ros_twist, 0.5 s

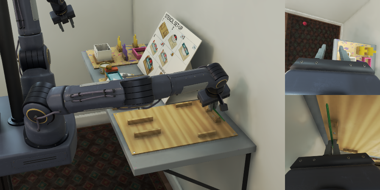R 695 -178 42, 23 49 -84, -96 1 -26, 5. L 248 598 165, 23 49 -84, 96 0 27, 45. Base. Camera 42 -1453 838, 25 85 -47, 96 -29 -1

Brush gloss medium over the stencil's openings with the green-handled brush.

right_twist: {linear: {x: -0.058, y: -0.002, z: 0.087}, angular: {x: -0.07, y: -0.05, z: 0.08}}
right_gripper: {position: 0.000}
left_twist: {linear: {x: 0.000, y: 0.001, z: -0.001}, angular: {x: 0.00, y: 0.00, z: 0.00}}
left_gripper: {position: 0.045}
cmd_vel: {linear: {x: 0.000, y: 0.000}, angular: {z: 0.000}}
